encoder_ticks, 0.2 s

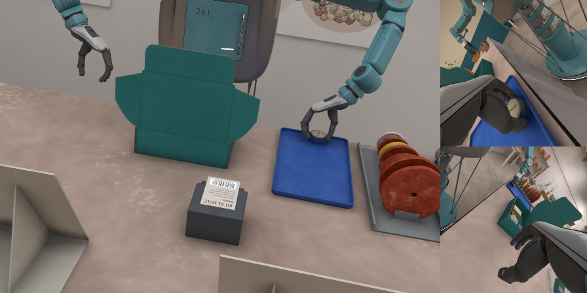R joints 29 72 -26 115 94 -61 -55, 427 -302 141, 20 -4 -98, 21 98 0, 54, tips 15 12 124, 21 81 125, 4 81 125. L joints 60 89 -92 107 128 -35 -112, 344 375 24, 27 0 -96, 0 100 0, 42, tips 15 -17 124, 21 -75 125, 4 -75 125. Torso joints 296. Base. Camera 1772 187 747, -87 -6 -50, -14 98 12
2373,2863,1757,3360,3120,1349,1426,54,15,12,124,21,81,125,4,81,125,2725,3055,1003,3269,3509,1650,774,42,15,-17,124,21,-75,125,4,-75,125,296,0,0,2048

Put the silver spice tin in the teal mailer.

2373,2864,1757,3360,3120,1349,1426,54,15,12,124,21,82,125,4,82,125,2739,3081,1022,3298,3490,1627,810,27,16,-38,120,20,-60,122,5,-67,123,296,0,0,2048
